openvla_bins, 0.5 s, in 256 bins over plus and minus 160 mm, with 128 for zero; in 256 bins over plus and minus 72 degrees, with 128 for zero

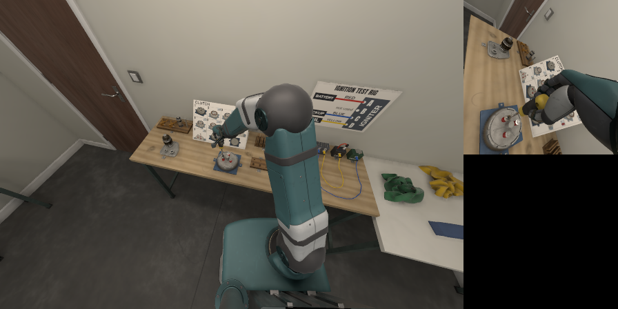R -66 -78 853, 4 49 87, -50 -75 44, 26, tips 14 24 124, 24 65 125, 6 65 125. Base. Head 1 54. Camera 925, 0 -59 -81

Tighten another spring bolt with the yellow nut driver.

134 115 135 119 132 140 29 129 130 127 128 127 128 128 127 128 128 128 128 128 128
